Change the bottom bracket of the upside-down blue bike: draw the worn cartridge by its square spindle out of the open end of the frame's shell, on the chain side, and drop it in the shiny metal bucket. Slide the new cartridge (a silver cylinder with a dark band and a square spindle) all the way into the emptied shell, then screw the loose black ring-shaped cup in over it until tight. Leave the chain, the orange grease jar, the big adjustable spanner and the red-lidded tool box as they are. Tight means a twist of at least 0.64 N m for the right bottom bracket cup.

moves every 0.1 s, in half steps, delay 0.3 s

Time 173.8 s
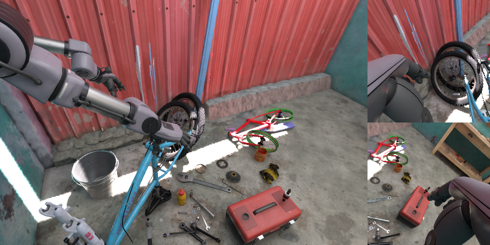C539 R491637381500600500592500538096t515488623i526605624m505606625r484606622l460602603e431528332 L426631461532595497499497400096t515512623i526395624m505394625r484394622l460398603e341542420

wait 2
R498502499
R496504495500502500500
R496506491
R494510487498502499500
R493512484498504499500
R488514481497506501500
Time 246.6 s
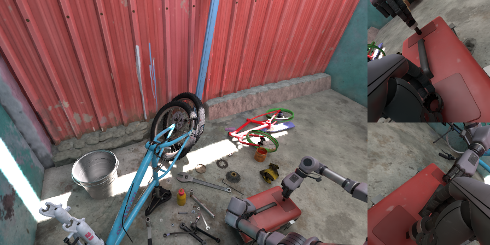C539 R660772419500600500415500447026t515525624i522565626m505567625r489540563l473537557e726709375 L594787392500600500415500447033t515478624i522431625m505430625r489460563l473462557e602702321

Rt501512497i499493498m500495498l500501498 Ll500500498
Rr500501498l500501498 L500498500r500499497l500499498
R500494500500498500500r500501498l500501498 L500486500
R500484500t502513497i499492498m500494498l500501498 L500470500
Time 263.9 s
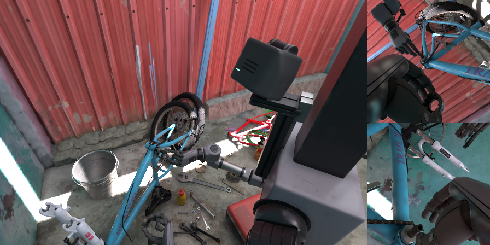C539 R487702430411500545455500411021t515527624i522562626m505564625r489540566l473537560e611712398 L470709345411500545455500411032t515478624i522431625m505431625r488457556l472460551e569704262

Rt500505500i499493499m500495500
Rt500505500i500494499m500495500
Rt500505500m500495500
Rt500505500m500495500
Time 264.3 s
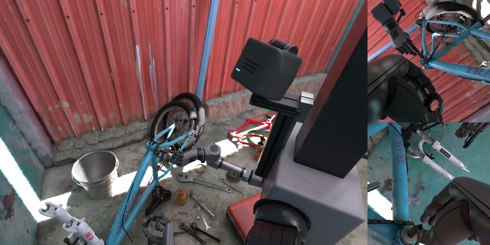C539 R487702430411500545455500411011t515531624i521555626m505559625r489540566l473537560e611712398 L470709345411500545455500411032t515478624i522431625m505431625r488457556l472460551e569704262

Rt500505500m500495500
Rt500505500
Rt500505500
Rt500505499i500498500m500498499
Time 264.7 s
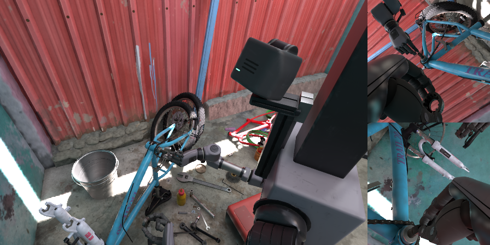C539 R487702430411500545455500411000t515538625i521551625m505552626r489540566l473537560e611712398 L470709345411500545455500411032t515478624i522431625m505431625r488457556l472460551e569704262

Rt501509497i500495499m500496498r500500498l500500498
Rt500504498i500497499m500499499r500500497l500500497
R499500502t500503499
R495500504
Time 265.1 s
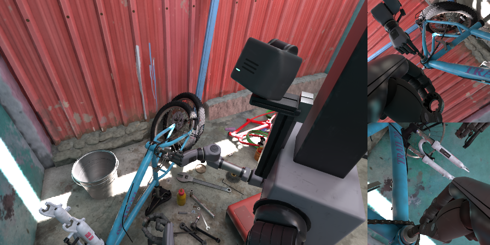C539 R487702430411500545455500411000t515541625i521552626m505549625r489540565l473538559e611712398 L470709345411500545455500411032t515478624i522431625m505431625r488457556l472460551e569704262

R491500506
R490500505
R490500505
R490500505t501504499i500501500r500500501l500500501
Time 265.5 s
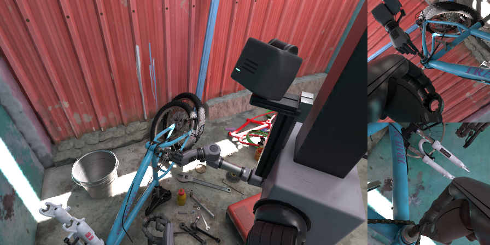C539 R486702430411500545455500411000t514539625i521549625m505549625r489540563l473537557e610712399 L470709345411500545455500411032t515478624i522431625m505431625r488457556l472460551e569704262

R490498505t501505499
R490498505t501509497i500499499m500498499
R490500505t501510497i500498499r500501499l500501499
R490500505r500501498l500501498
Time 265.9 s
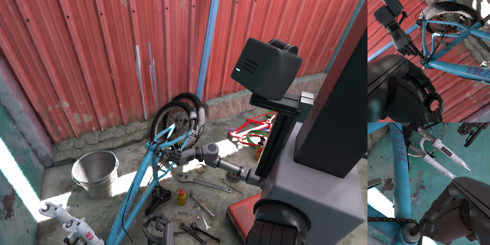C539 R484702432411500545455500411000t515539625i521549625m505549624r489540564l473537557e607712400 L470709345411500545455500411032t515478624i522431625m505431625r488457556l472460551e569704262

R490500505
R490500505r500500498
R488500504l500500499
R487500506
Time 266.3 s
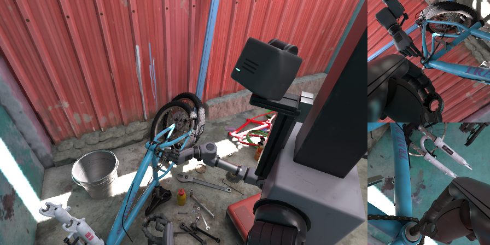C539 R482702433411500545455500411000t514540625i521549625m505549624r489541562l473538556e605712401 L470709345411500545455500411032t515478624i522431625m505431625r488457556l472460551e569704262

R489498507
R490498505
R490500505
R490500505
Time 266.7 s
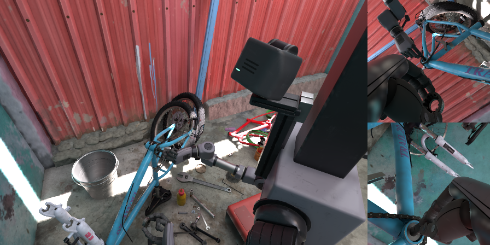C539 R479702434411500545455500411000t514540625i521549625m505549624r489541561l473538555e603712402 L470709345411500545455500411032t515478624i522431625m505431625r488457556l472460551e569704262

R500500500
hold
hold
hold
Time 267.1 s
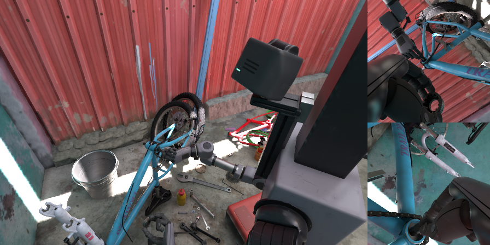C539 R479702434411500545455500411000t514540625i521548625m505549624r489541561l473538555e602712402 L470709345411500545455500411032t515478624i522431625m505431625r488457556l472460551e569704262

Lt502485497m500507498
hold
hold
R513498494
R530494486
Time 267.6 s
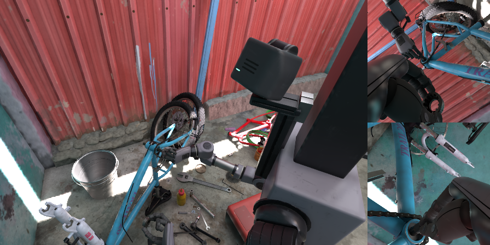C539 R478701434411500545455500411000t514540625i521548625m505548624r489541561l473538555e602712402 L470709345411500545455500411032t515478624i522431625m505430625r488457556l472460551e569704262

R546488475499500494500
R555484469495500490500
R545478474490500482500
R527474479486498473500
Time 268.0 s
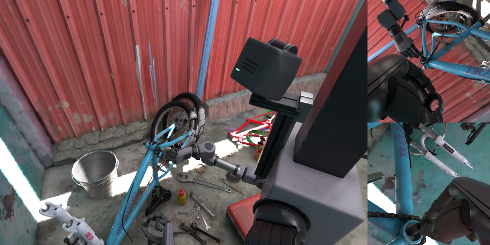C539 R481701433411500545455500411000t514540625i521548625m505548624r489541561l473538555e605712401 L469708345411500545455500411032t516478624i522431625m505430625r488457556l472460551e569704262

R511476486484498469500
R505478492482500468500t501507498i500499500m500499500
R503478492482500468500t501503499i500501500m500501501
R504478490484500466500i500501500r500500502l500500501
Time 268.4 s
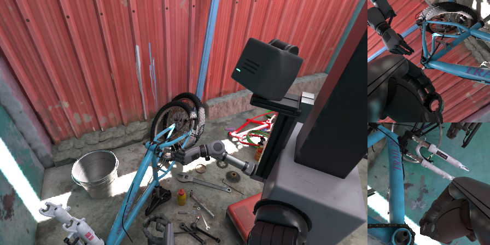C539 R491696426412518545455500411000t514540625i521548625m505548624r489541561l473538555e614711409 L470709345411500545455500411032t516478624i522431625m505430625r488457556l472460551e569704262

R504478490484500466500l500500502
R503478492482500468500i500501500r500500502
R501478494481500467500r500500502l500499502
R501480494482500468500 Lt500485497
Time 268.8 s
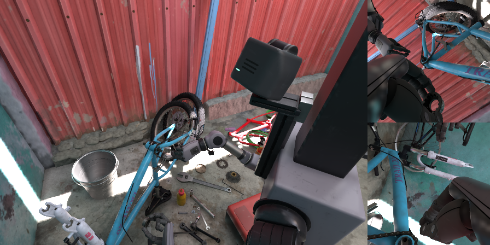C539 R493693424421545542454501411000t514539625i521549625m505549625r489541562l473538555e605709419 L470709345411500545455500411032t516478624i522431625m505430625r488457556l472460551e569704262

R503480492482498468500
R502480489482498468500
R501480491484500466500i500502500
R500480493484500466500i500502500
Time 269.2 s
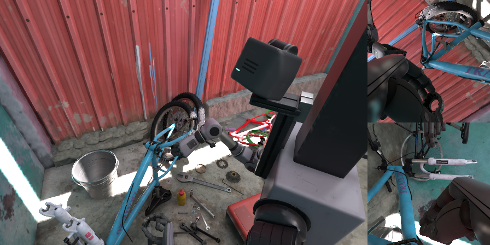C539 R494689422434567534454500411000t514539625i521549625m505549625r489541564l473537558e591706425 L470709345411500545455500411032t515478624i522431625m505430625r488457556l472460551e569704262

R500480493482500468500i500502500
R503482492482500468500i500502500
R501484494486500473500i500502500
R500488496491500480500t500503499i500502500
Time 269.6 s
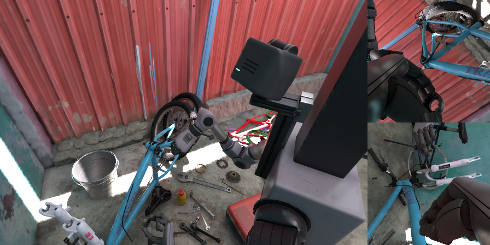C539 R495686420451583526454500411000t514539625i521549625m505549625r489541564l473537558e579702427 L470709345411500545455500411032t515478624i522431625m505430625r488457556l472460551e569704262

hold
Ri500502500
Ri500502500
Ri500502500
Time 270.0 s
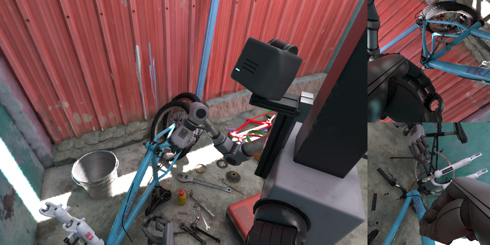C539 R496683419469594516454500411000t514539625i521549625m505549625r489541564l473537558e567697428 L470708345411500545455500411032t515478624i522431625m505430625r488457556l472460551e569704262

Ri500502500
Ri500502500r500500499 B500496502
Ri500502500 B501490505
Ri500502500 B502483508
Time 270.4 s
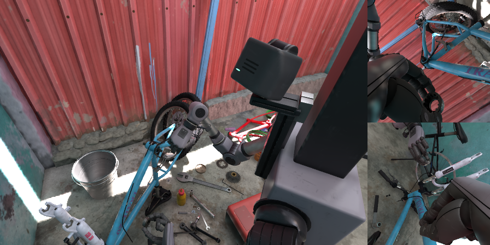C539 R496683419469594516454500411000t514539625i521549625m505549625r489541564l473537558e567697428 L470709345411500545455500411032t515478624i522431625m505430625r488457556l472460551e569704262

Ri500502500 B502475511
Ri500502500 B503468514
Ri500502500 B504462517
Ri500502500 B504457519
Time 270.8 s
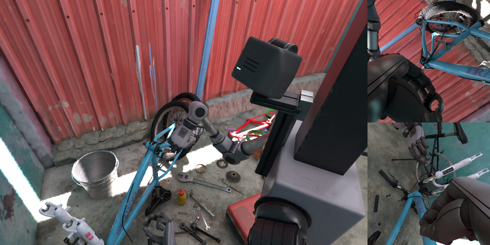C539 R496683420469594516455500411000t514539625i521549625m505549625r489541563l473537558e568697431 L471708346410500544456500410032t515478624i522431625m505430625r488457556l472460551e572704266

Ri500502500 B505452522
Ri500502500 B506446525
Ri500502500 B507441527
Ri500502500 B507438528
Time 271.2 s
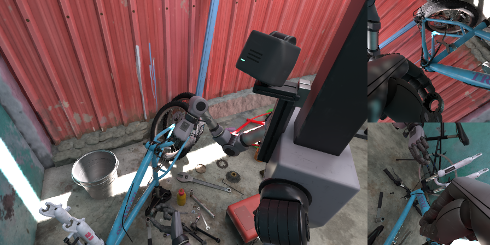C539 R498683433468594514460500408000t514539625i521549625m505549625r489541563l473537558e569697450 L478708358408500539461500408032t515478624i522431625m505430625r488457556l472460551e585704285

Ri500502500 B507435530
Ri500502500 B508432531
Ri500502500 B508431532
Ri500502500 B508431532
